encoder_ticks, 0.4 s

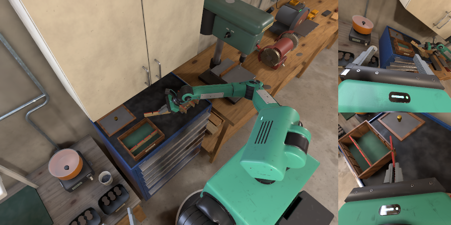R joints 59 40 -72 98 -109 42 -6, 660 -71 96, 39 63 -67, 85 -52 0, 4. L joints -27 11 71 143 -82 79 -14, 302 438 248, 90 -35 -27, -24 -90 37, 110. Torso joints 802. Base. Camera 86 355 1134, 43 -37 -83, -66 -75 -1
2719,2504,1229,3165,809,2530,1976,4,1736,2173,2859,3681,1116,2947,1890,110,802,0,0,2048

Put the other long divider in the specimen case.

2750,2374,1218,3050,983,2589,1719,0,1736,2173,2860,3680,1117,2948,1889,110,802,0,0,2048
